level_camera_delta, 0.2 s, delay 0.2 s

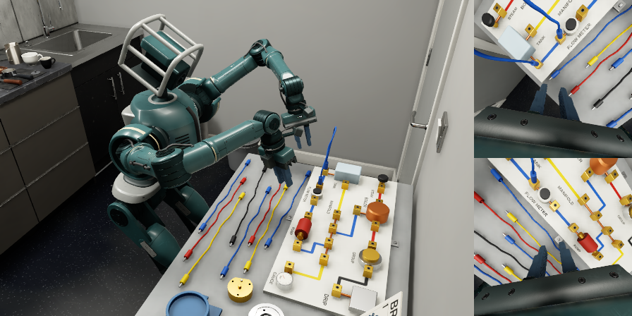R 135 721 985, 29 96 -3, 60 -20 -78, 24. L 224 722 1206, 24 95 -18, -97 21 -15, 24. Base. Camera 844, -1 54 84, 100 2 0

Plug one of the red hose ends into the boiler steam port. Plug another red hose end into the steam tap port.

R445510442481483524500 L468509501531516505500
